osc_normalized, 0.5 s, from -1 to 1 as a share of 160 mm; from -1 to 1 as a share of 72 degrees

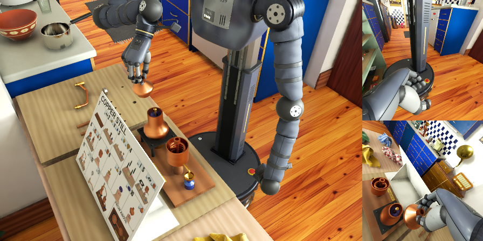R 467 -39 1117, 0 0 -100, 98 22 0, 13, tips 15 32 124, 24 60 125, 6 59 125, -10 42 56, -22 42 51. L 113 367 584, -58 21 -79, 33 94 1, 37, tips 15 -21 124, 21 -72 126, 4 -73 125, -13 -73 121, -28 -75 109. Base. Camera 1017 637 1758, -53 -48 -70, -67 74 0

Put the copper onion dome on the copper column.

[-0.002, 0.288, -0.251, -0.001, 0.002, 0.014, 1.00, 0.007, -0.001, 0.002, 0.000, -0.008, -0.005, -0.003, 0.012, 0.008, 0.003, 0.007, -0.008, 0.000, 0.000, 0.000, 0.000, 0.000, 0.000, 0.000, 0.000, 0.000, 0.22, 0.000, 0.000, 0.000, 0.000, 0.000, 0.000, 0.000, 0.000, 0.000, 0.000, 0.000, 0.000, 0.000, 0.000, 0.000, 0.000, 0.000, 0.000]
